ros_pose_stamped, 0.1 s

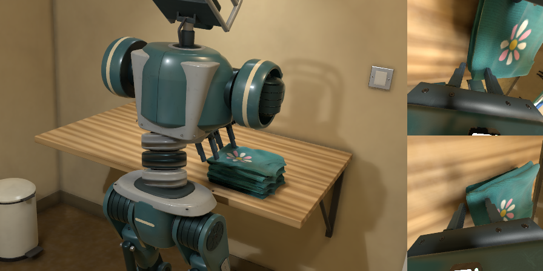R 445 45 887, -1 -43 -90, -1 -90 43, 44. L 312 48 883, 2 -41 -91, -1 -91 41, 44. Base. Camera -1082 -660 1544, 83 44 -35, 49 -87 7
right_pose: {position: {x: 0.4446, y: 0.0452, z: 0.8868}, orientation: {x: 0.976, y: -0.007, z: -0.003, w: 0.219}}
right_gripper: {position: 0.0444}
left_pose: {position: {x: 0.3124, y: 0.0482, z: 0.8830}, orientation: {x: 0.977, y: -0.001, z: 0.009, w: 0.211}}
left_gripper: {position: 0.0438}
base: {forward: 0.0000, left: 0.0000, turn_left: 0.000}

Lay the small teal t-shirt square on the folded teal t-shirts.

right_pose: {position: {x: 0.4453, y: 0.0501, z: 0.8860}, orientation: {x: 0.979, y: -0.007, z: -0.003, w: 0.205}}
right_gripper: {position: 0.0521}
left_pose: {position: {x: 0.3122, y: 0.0531, z: 0.8822}, orientation: {x: 0.980, y: -0.001, z: 0.009, w: 0.198}}
left_gripper: {position: 0.0525}
base: {forward: 0.0000, left: 0.0002, turn_left: 0.000}
